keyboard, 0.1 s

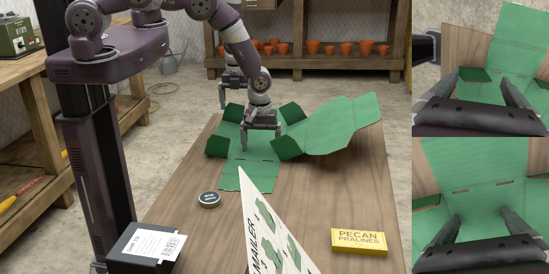R 122 625 1146, 0 100 0, -97 0 26, 93. L 66 564 1351, -1 100 0, 97 1 -25, 94. Base. Camera 640, -4 45 89, 100 8 0

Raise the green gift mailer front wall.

L> d8 r5 s2 x1
